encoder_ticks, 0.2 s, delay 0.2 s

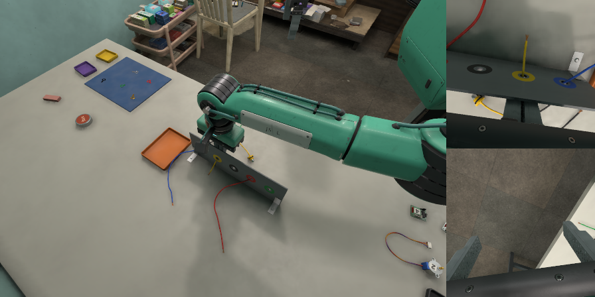R joints 106 31 -87 101 -74 99 -108, 548 -97 225, 0 0 -100, 0 100 0, 110. L joints 97 32 -103 64 99 -83 -93, 751 276 62, 1 -1 -100, 83 -55 1, 2. Torso joints 513. Camera 728 624 589, 3 -56 -82, -100 -3 -1
3259,2398,1063,3194,1207,3172,815,110,3149,2415,874,2774,3177,1102,988,2,513

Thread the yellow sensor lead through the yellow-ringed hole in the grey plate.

3259,2398,1063,3194,1207,3172,815,110,3148,2413,874,2772,3178,1101,987,24,513
